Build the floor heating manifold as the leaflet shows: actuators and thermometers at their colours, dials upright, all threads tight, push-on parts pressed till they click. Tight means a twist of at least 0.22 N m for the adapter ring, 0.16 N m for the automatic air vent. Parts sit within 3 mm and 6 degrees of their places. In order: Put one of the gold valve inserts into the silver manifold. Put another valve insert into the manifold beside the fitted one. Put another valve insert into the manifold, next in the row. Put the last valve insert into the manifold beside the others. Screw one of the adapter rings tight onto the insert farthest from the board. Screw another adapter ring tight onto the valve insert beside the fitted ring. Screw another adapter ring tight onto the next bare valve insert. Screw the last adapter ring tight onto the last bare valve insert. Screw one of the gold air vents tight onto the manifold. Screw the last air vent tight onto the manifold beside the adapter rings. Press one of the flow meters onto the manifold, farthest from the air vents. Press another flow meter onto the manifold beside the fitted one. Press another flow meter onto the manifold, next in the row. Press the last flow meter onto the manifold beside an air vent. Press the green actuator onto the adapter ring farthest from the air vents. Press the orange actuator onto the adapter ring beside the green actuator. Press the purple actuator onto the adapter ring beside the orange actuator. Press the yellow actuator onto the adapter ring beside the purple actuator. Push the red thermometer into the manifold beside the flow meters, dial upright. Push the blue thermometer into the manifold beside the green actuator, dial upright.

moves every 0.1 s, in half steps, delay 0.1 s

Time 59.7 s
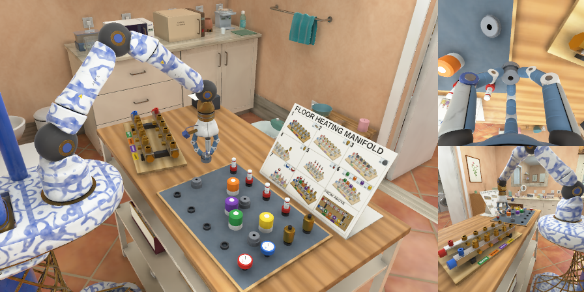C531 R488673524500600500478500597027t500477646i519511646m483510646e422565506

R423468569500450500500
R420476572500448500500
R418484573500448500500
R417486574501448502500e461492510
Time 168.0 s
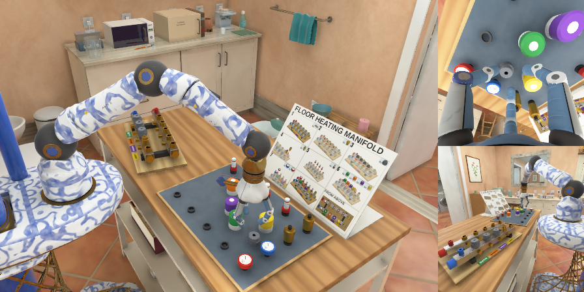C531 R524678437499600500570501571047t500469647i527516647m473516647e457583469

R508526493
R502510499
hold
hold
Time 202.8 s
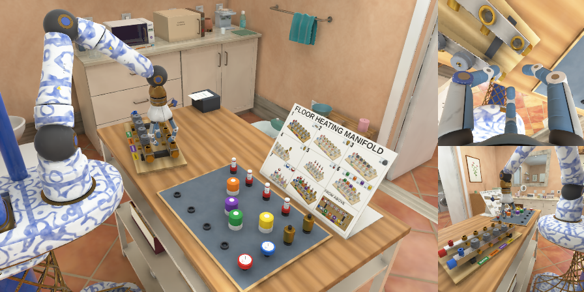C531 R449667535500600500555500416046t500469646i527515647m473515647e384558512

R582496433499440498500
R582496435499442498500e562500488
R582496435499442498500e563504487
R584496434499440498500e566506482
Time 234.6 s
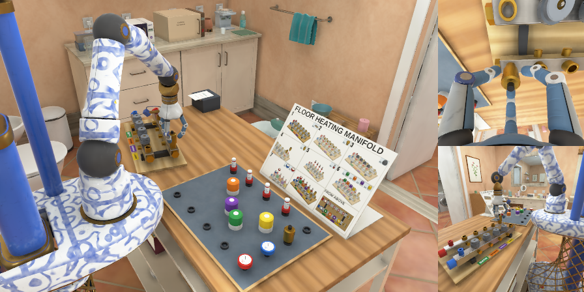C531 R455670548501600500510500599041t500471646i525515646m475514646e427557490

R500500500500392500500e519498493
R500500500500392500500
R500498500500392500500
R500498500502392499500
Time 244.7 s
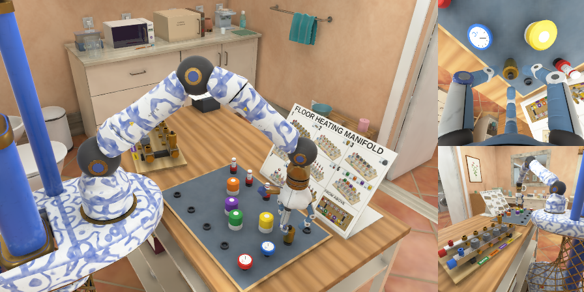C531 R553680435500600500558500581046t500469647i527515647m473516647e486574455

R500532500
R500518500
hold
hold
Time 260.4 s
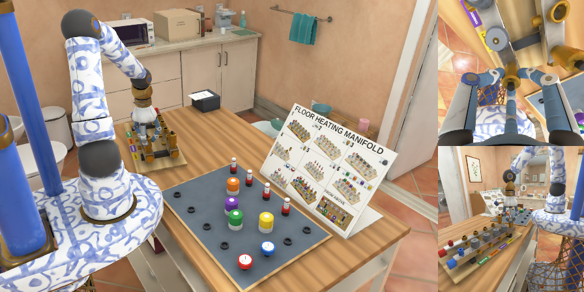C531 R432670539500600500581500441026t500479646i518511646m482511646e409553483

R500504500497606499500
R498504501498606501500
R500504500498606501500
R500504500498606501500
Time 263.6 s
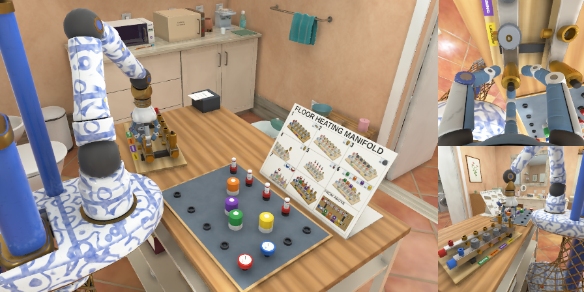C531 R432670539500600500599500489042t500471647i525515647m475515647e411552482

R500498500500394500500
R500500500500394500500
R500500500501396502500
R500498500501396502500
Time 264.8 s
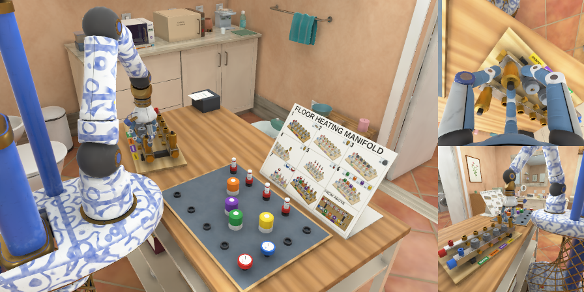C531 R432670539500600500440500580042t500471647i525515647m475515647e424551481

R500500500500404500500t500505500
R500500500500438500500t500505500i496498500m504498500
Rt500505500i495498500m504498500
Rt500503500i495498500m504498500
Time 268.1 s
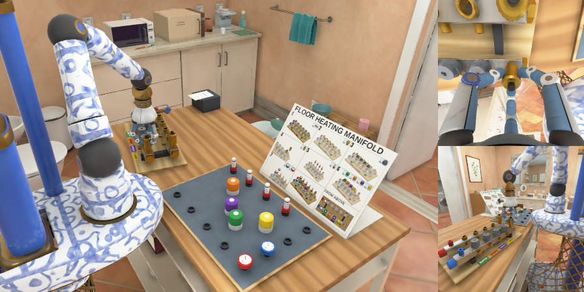C531 R432670539500600500477500403026t500480646i518511646m482511646e398557485

hold
R500504500498500501500
hold
hold
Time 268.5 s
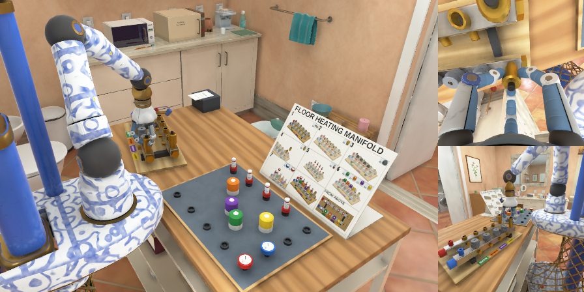C531 R432670539500600500467500406026t500480646i519511646m482511646e397557485

Rt500509496i488492494m511491494
Rt500503499i496497498m504497498
R500502500t500499500i501500500m499500500
Rt500499500i501501500m499501500
Rt500498500i501501500m498501500
Rt500498500i501501500m498501500
Rt500494500i504502500m495503500
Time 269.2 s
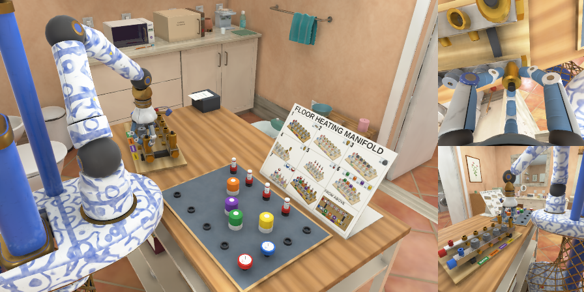C531 R432670539500600500467500406031t500477647i521512647m480512646e397557486

Ri505502500m496502500
Ri504502500
Rt500498500i502501500
Rm499500500
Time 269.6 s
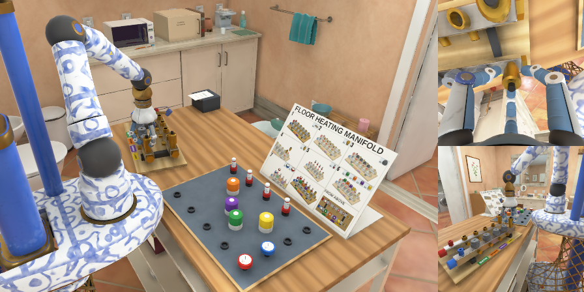C531 R432670539500600500467500406041t500471647i525514647m476514646e397557486

hold
R500498500500492500500
R500498500500456500500
R500500500502414499500
R500500500502394499500
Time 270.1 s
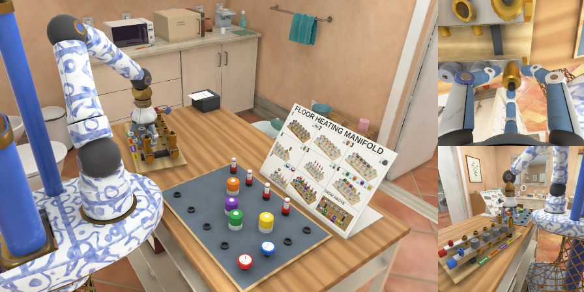C531 R432670539500600500488500401042t500471647i525515647m475514646e399557485

R500498500502392499500
R500498500502392499500
R500498500503392501500
R502498499501392502500
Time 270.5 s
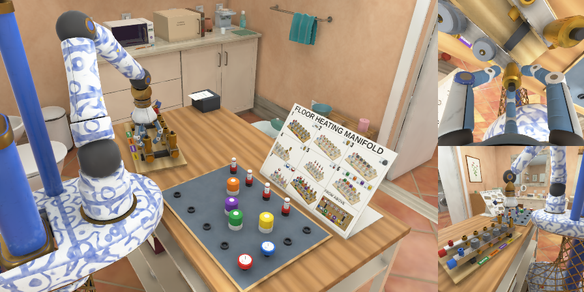C531 R432670539500600500564500423042t500471647i525515647m475514646e406554484

R502498499500392500500
R500500500502392499500e518496497
R500500500502390499500
R500498500500390500500
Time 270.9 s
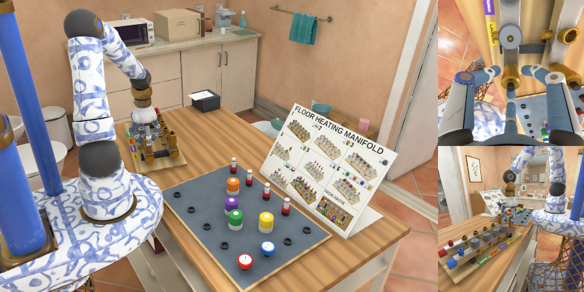C531 R432670539500600500600500492042t500471647i525515647m475514646e411552483

R500498500500392500500
R500500500501392502500
R500500500501392502500
R500498500502392499500
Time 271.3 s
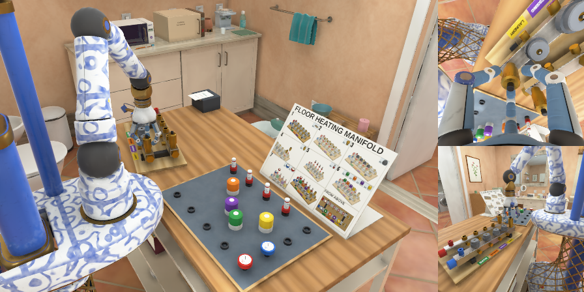C531 R432670539500600500574500567042t500471647i525515647m475514646e416552482

R500498500502392499500
R500500500500390500500
R502500499500390500500
R500500500500392500500
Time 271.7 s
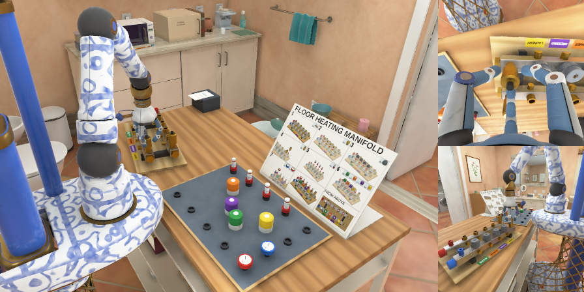C531 R432670539500600500503500600042t500471647i525515647m475514646e421551481

R499498498500392500500
R500500500500392500500e512500498
R500500500502392499500
R500500500502390499500
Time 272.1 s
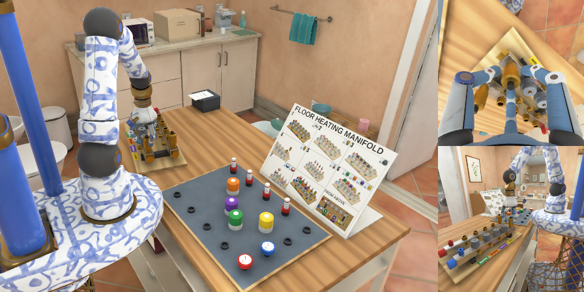C531 R432670539500600500430500572042t500471647i525515647m475514646e425551481

R502498499500392500500
R500498500500392500500
R500500500500390500500t500503500i497499500m502499500
R500500500500392500500t500505500i495497500m504498500
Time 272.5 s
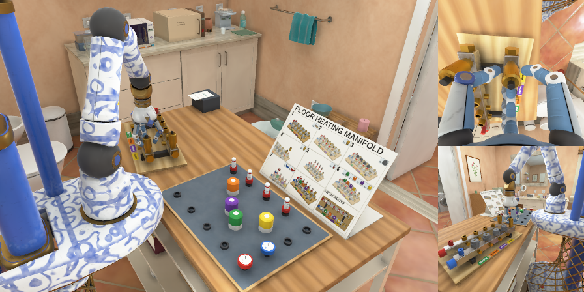C531 R432670539500600500400500499042t500471647i525515647m475514646e429551480

R502500499500400500500t500505500
R500500500502436499500t500505500i496497500m504498500
R499500498501476502500t500505500i495497500m504498500
Rt500505500i499500500m504498500
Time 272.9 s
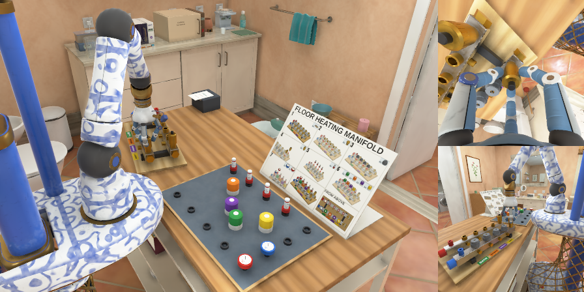C531 R432670539500600500417500444031t500477647i521512647m479512646e433552480

R500500500500500500500t500500499m504497500
Rt500502499i497498499m501499500
R500500500500508500500t500508497i488492495m508495496
R500502500500544500500t500514494i482489491m514492492
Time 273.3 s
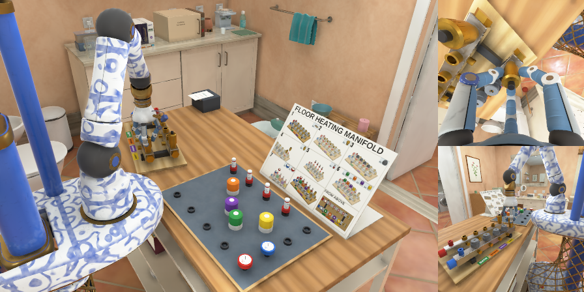C531 R432670539500600500417500444029t500477647i520512647m481511647e433552480

R500502500500582500500t500514494m515491492
R500500500500602500500t500514494i482490491m515490492e474498503
R500500500498606501500t500515493i480489489m516490490
R500500500498606501500t500517492i478487488m519488489
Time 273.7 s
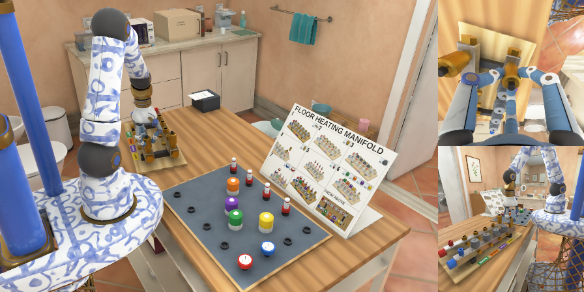C531 R432670539500600500400500500026t500479646i519511647m483511646e430551480

R500500500500606500500t500518492i478487487m520488488
R498500501500606500500m519488489
R498500501498606501500
R498500501498606501500
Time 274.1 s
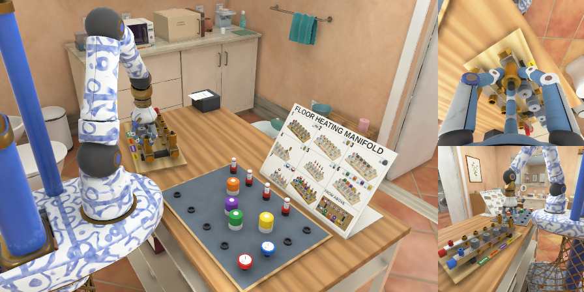C531 R432671539500600500429500571026t500479646i519511646m483510646e426551481

R498500501500606500500
R498500501500606500500
R498502501500606500500
R498502501500606500500e474502505
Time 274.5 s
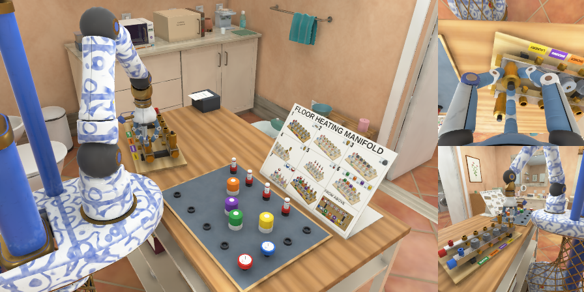C531 R432671539500600500500500600025t500479646i518511646m482510646e422551481

R498500501500604500500
R498502501498604501500
R498502501498606501500
R499502503500606500500
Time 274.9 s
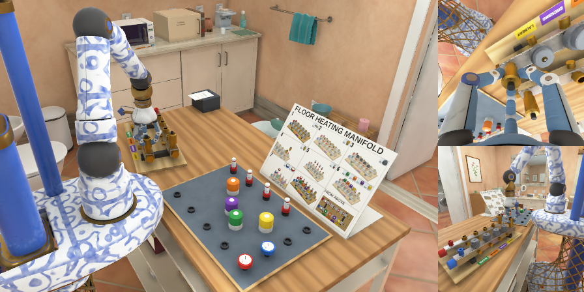C531 R432671539500600499570500571025t500479646i518511646m482510646e418551482

R499502503500606500500
R499502503500606500500i480486488m520489489
R499502503500606500500e470506505
R499502503500606500500
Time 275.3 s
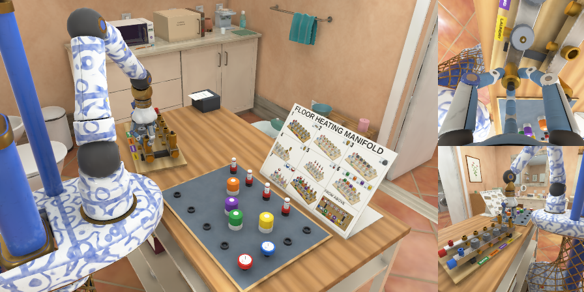C531 R432671539500600500600500501025t500479646i518511646m482510646e414552483

R499502503498606501500
R501502502498606501500
R501502502499598498500
R501502502499562498500i476491488m517483489
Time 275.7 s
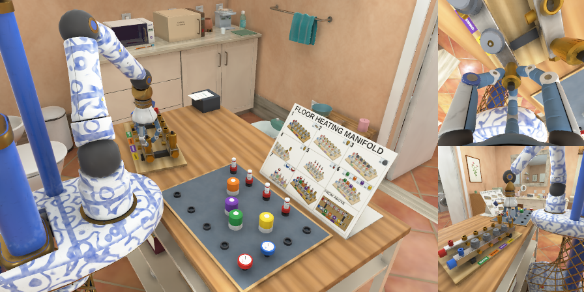C531 R432670539500600500572500431026t500480646i520507646m485515646e408553484

R501502502500524500500i475493488m515480489
Ri474495488m513478489
hold
R501502502500504500500i473497488m512477489
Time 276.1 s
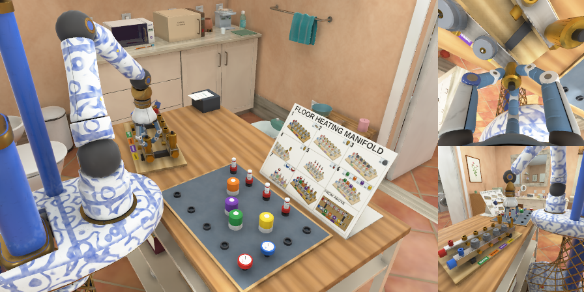C531 R432670539500600500558500419026t500480646i521506646m486515645e406554484

R501502502500516500500
R501502502500526500500i472497488m512476488
R501502502500522500500
Rt501517492i472498488m512475488
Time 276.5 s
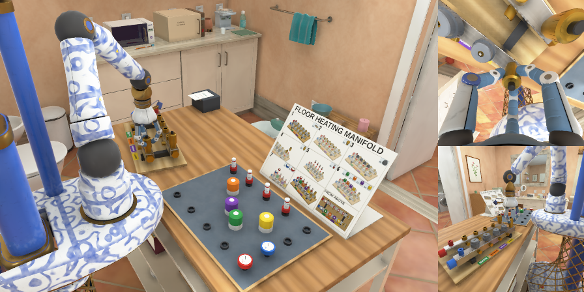C531 R432670539500600500548500412026t500480646i521506646m485515646e405554484

hold
Rt501516492i471499487
Rt501512495i478496491m513484491
Rt500504499i492499498m504494498
Rt500499500i501500500m500501500
Rt500499500i501501500m499501500
Rt500498500i502501500m499500500
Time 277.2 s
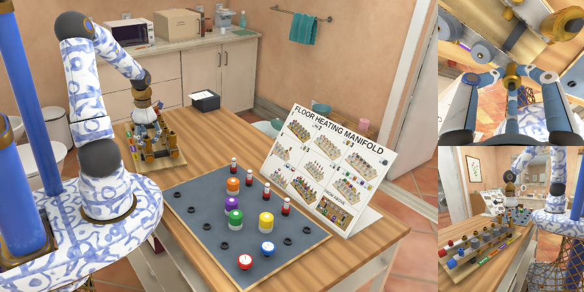C531 R432670539500600501546500411029t500479647i522507647m483515646e405554484

Rt500498500i502502500m499500500
Rt500494500i504504500m495501500
Rt500492500i505506500m491502500
Ri503506500m492501500
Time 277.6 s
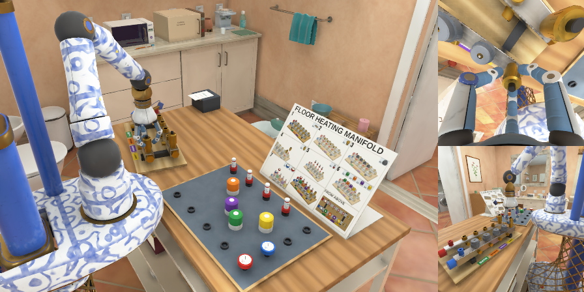C531 R432671539500600500546500411036t500475647i525509647m480516646e405554484

Rt500496500m495500500
Ri500503500
hold
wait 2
R502472499
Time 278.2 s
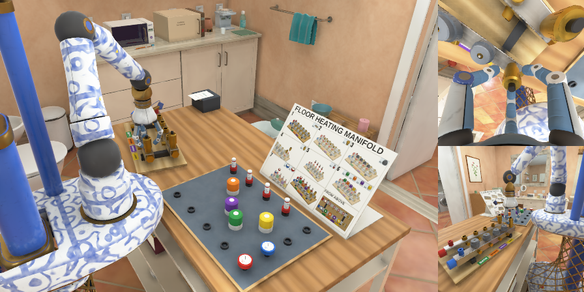C531 R432671539500600500546500411046t500469647i527515647m473516646e405554484

R503446497500498500500
R514442491500490500500
R529452485500480500500t500502500i498499500m502499500
R555466471499468498500t500504499i495497499m505497499
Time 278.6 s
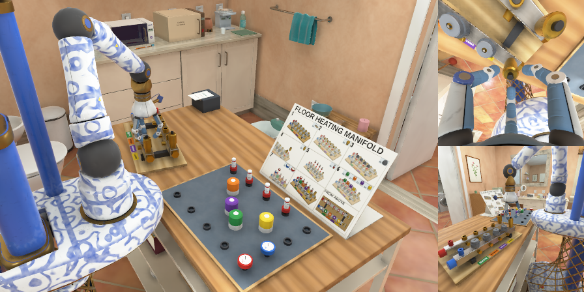C531 R433662538500600501549501413046t500469647i527515647m473516646e407551478

R578480456499458498500t500502500i499499500m501499500
R590492449500452500500
R594500448498452501500
R594506448499450498500t500499500
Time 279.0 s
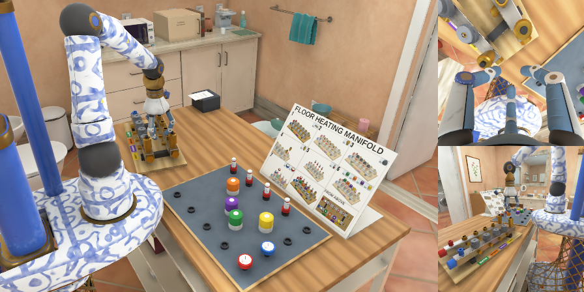C531 R448657530500600501571501430041t500472646i525514646m476514646e415547472

R595510445499450498500
R595510445499450498500
R596512447499450498500
R594512448501450497500e533508515
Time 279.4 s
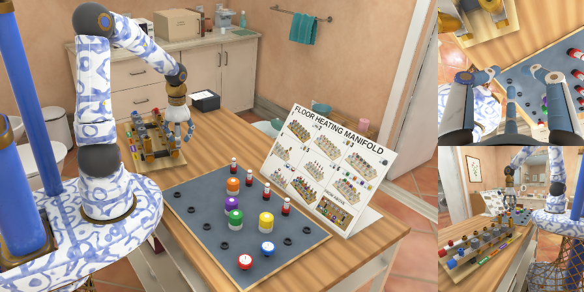C531 R465659519499600500590500456042t500471647i525514647m475515646e423547471

R596512447502450499500
R596510447499448498500
R596510447499448498500
R593512446501450497500
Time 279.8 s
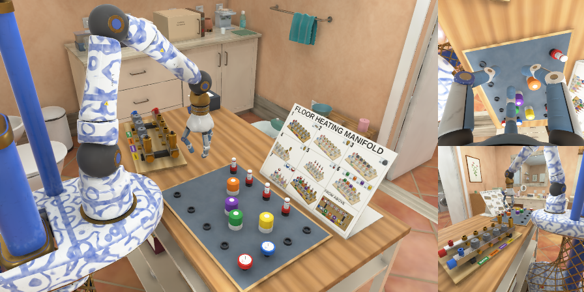C531 R488662506499600500600501496042t500471647i525514647m475515646e432549474

R593512446501450497500
R595510445499450498500
R596510447499450498500
R596512447501450497500
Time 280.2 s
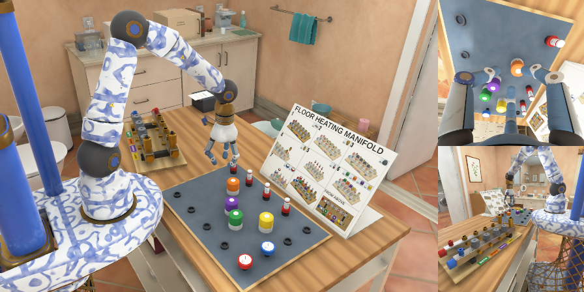C531 R507664494499600500594501533042t500471647i525514647m475515646e445553476

R593512446501448497500
R593512446501448497500
R594510448501450497500
R596512447501450497500
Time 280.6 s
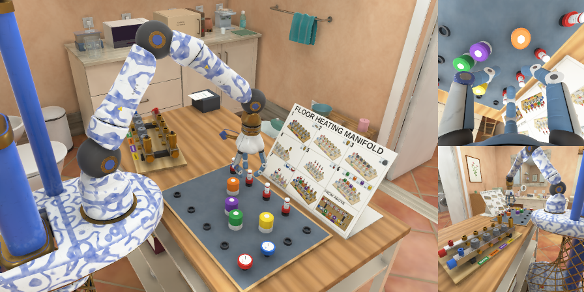C531 R527667482499600500575501566042t500471647i525514647m475515646e460559475

R593512446501452497500e568544481
R588516450501458497500
R578522456501466497500
R558528468501480497500
